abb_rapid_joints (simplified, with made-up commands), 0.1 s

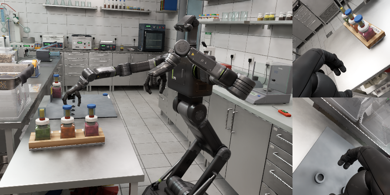R joints 72 35 -71 61 -132 61 -136, 673 -302 70, 0 -1 -100, 97 -23 0, 61, tips 15 9 124, 24 84 125, 7 85 125, -10 40 66, -22 39 60. L joints 80 79 -48 118 87 -84 24, 405 341 303, 0 0 -100, -97 24 0, 37, tips 15 -21 125, 24 -73 125, 7 -73 125, -10 -40 66, -21 -39 59. Torso joints 336. Base. Camera 940 1371 585, -41 -87 -26, -91 42 5
T_ROB_R: MoveAbsJ [72.3,35.1,-71.2,61.1,-131.9,60.7,-136.2], v10, fine, tool0;
T_ROB_R: g_MoveTo 61.1;
T_ROB_R: Set_thumb [15.1,8.7,124.0];
T_ROB_R: Set_index [23.9,84.4,125.3];
T_ROB_R: Set_middle [6.6,85.1,125.0];
T_ROB_R: Set_ring [-10.2,40.0,66.1];
T_ROB_R: Set_little [-21.6,39.5,59.9];
T_ROB_L: MoveAbsJ [79.5,78.9,-48.4,118.3,86.8,-84.2,24.5], v10, fine, tool0;
T_ROB_L: g_MoveTo 37.2;
T_ROB_L: Set_thumb [15.5,-20.8,124.7];
T_ROB_L: Set_index [23.6,-72.6,125.3];
T_ROB_L: Set_middle [6.7,-73.5,125.3];
T_ROB_L: Set_ring [-9.7,-40.1,65.8];
T_ROB_L: Set_little [-21.4,-39.3,59.4];
Set_torso [335.8];
Set_base [0.0,0.0,0.0];

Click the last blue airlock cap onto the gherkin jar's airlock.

T_ROB_R: MoveAbsJ [72.3,35.1,-71.2,61.3,-131.9,60.7,-136.1], v600, fine, tool0;
T_ROB_R: g_MoveTo 61.4;
T_ROB_R: Set_thumb [15.2,8.4,124.0];
T_ROB_R: Set_index [23.9,84.5,125.3];
T_ROB_R: Set_middle [6.6,85.3,125.0];
T_ROB_R: Set_ring [-10.3,40.0,66.0];
T_ROB_R: Set_little [-21.4,39.5,60.0];
T_ROB_L: MoveAbsJ [79.5,79.0,-48.4,118.3,86.8,-84.1,24.4], v400, fine, tool0;
T_ROB_L: g_MoveTo 37.3;
T_ROB_L: Set_thumb [15.5,-20.9,124.7];
T_ROB_L: Set_middle [6.7,-73.3,124.7];
T_ROB_L: Set_ring [-9.8,-40.0,65.8];
T_ROB_L: Set_little [-20.6,-38.9,59.3];
Set_base [-11.9,-20.5,-6.7];
